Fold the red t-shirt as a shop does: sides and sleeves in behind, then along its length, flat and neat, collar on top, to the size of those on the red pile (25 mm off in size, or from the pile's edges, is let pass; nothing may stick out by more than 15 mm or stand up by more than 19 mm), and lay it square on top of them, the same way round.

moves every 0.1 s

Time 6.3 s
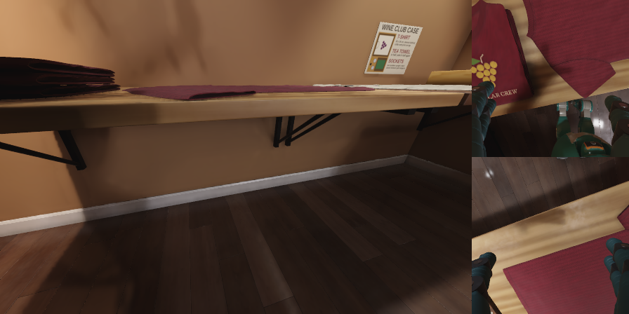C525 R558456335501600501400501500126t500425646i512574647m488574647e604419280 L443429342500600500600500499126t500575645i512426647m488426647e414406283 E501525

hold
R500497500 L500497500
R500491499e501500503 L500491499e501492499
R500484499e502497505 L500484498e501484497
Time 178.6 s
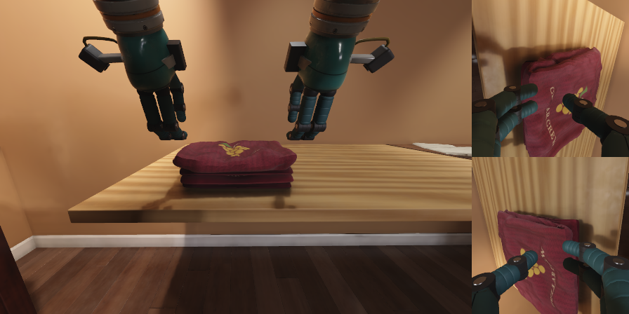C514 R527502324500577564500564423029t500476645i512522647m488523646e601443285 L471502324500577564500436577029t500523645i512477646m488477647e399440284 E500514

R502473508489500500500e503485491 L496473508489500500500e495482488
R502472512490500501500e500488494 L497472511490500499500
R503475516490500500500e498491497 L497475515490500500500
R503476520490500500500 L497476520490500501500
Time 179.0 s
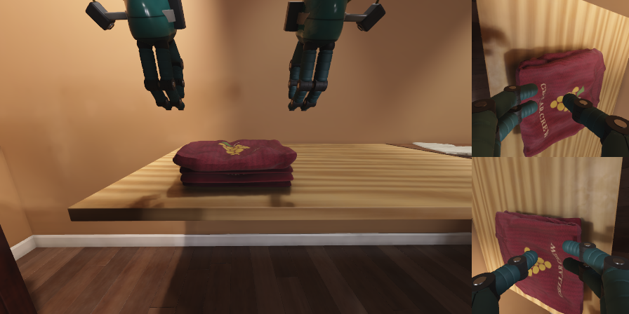C514 R528489329500586551500551414029t500476645i512522647m488523646e602437282 L470489328500586551500449586029t500523645i512477646m488477647e398434280 E500514

R503477523491500500500 L498477524491500500500
R503478527492500500500 L498479527491500500500
R502480530491500500500 L498481530491500500500
R502483531492500500500 L499483532492500500500
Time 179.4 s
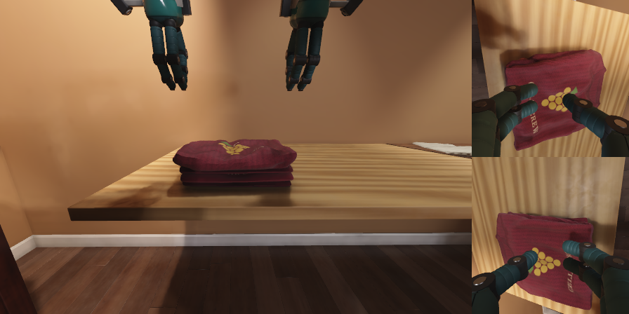C514 R529480340500592538500538408029t500476645i512522647m488523646e596435285 L469480340500592538500462592029t500523645i512477646m488477647e403432283 E500514

R502486531493500500500 L499486532493500501500
R503488530493500500500 L499488530494500501500
R502490529494500500500 L499490529494500500500
R501492526495500500500 L499492526495500500500
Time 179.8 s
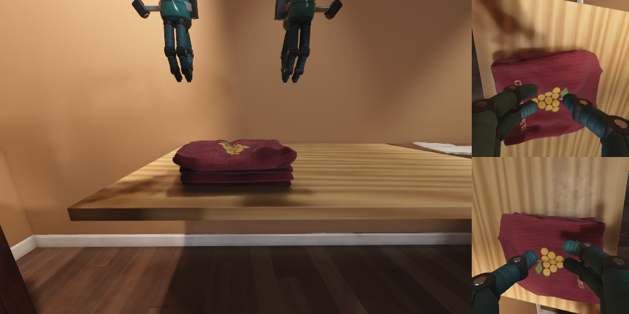C514 R530474352500596528501528404029t500476645i512522647m488523646e586435290 L468474353500596528500472596029t500523645i512477646m488477647e414433288 E500514

R501494522496500500500 L499494522496500500500
R501497513 L500497513
hold
hold
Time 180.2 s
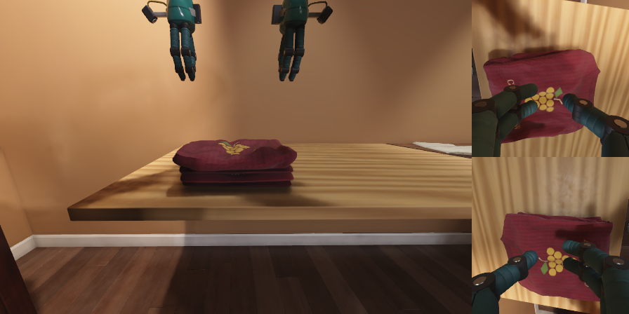C514 R530473358500597524501524403029t500476645i512522647m488523646e580436292 L468473359500597524500476597029t500523645i512477646m488477647e420434291 E500514

L499499500
R500500499t500496500i500504500m500504500 L499500499t500505500i500496500m500496500
R500503493502501500500t500488500i500512500m500512500 L500503493502500500500t500512500i500488500m500488500
R499506486504501500500 L501506485503500500500
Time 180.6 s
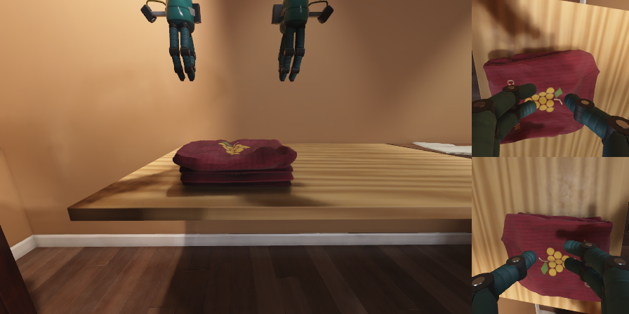C514 R530473357500597525500525403036t500473646i512526647m488526647e582436291 L468473357500597526500474597037t500528646i512474646m488474647e418433290 E500514

R498508481505500500500 L502508480505499500500
R498510478505500500500e520497490 L502510478506499500500e480496490
R498512476506500500500 L502512477506500500500i500499500m500499500
R498513475506500500500 L502513475506500500500
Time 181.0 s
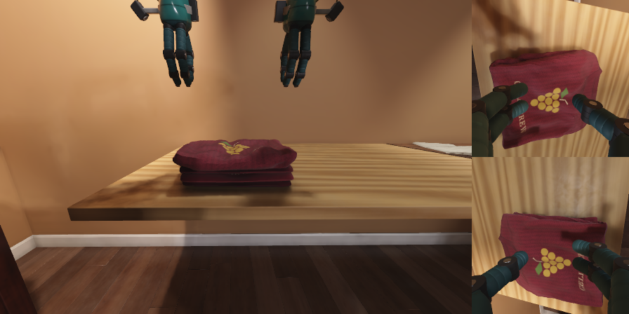C514 R529477348500594534500534406053t500465645i512534647m488534647e591435287 L469478348499594534500466594052t500535646i512466646m488466647e409432286 E500514

R498515475507500500500 L502515474507500500500
R497517475507500500500 L502517474507500499500
R497519475507500500500 L502518475508501499500
R497520476508500500500 L502519476508501500500
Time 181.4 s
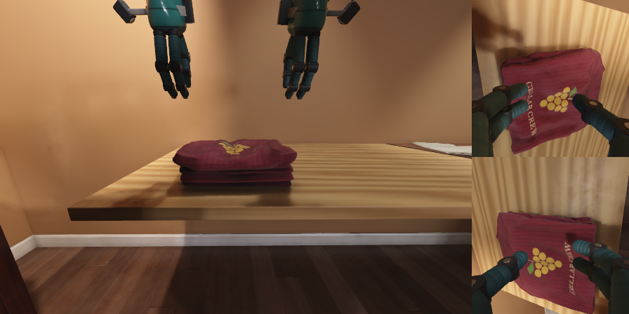C514 R528485337500590544500544410053t500464645i512534647m488534647e598436284 L470485337500590545500455590053t500535646i512466646m488466647e402433282 E500514

R497520478509500500500 L502520478508500500500
R498521480509500500500 L502522480509500500500
R497523482509500499500 L502523482509500500500e497503500
R497523484510500499500 L503523484510500500500
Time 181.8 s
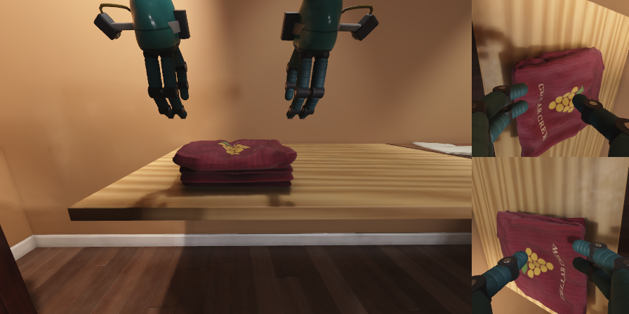C514 R527494329500583556500556417053t500464645i512534647m488534647e601439283 L471494328500583556500444583053t500535646i512466646m488466647e399435281 E500514

R497523486511500500500 L503523486511500500500
R498525486511500500500 L502524486511500500500
R498524488511500499500e492511510 L502523488511500500500
R498523491511500499500 L502523490511500500500
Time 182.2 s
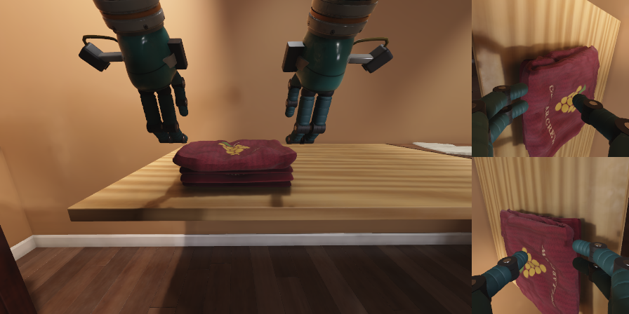C514 R526504323500572570500570428053t500464645i512534647m488534647e599444287 L472504323500572570500430572053t500535646i512466646m488466647e401440285 E500514

R498522493510500500500 L502523493510500500500e513516514
R499522495509500500500 L501522496509500499500e512516512
R499521498508500500500 L501521498508500499500
R499521501507500500500 L501520500507500500500
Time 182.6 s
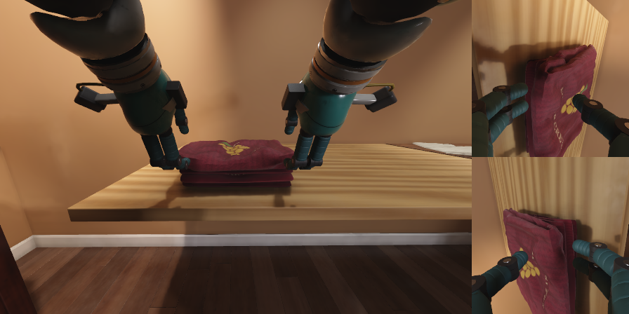C514 R526514321500561579500579439053t500464645i512534647m488534647e594452292 L473514321500561579500421561053t500535646i512466646m488466647e406449291 E500514

R500518503506500500500 L501517503506499500500
R500516505504500499500 L500516505504499500500
R500510510 L500511511502500500500
R500506515501500500500 L500506516
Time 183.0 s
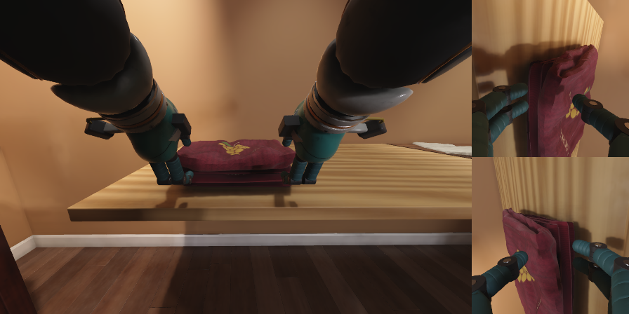C514 R525520324500556583500583444053t500464645i512534647m488534647e592459294 L473520324500556583500417556053t500535646i512466646m488466647e408456294 E500514

R501503518e503499498 L500502518e498497498
R501501518e503496498 L500501518
R500498516e504496498 L500498515
R500497512e504497498 L500497512
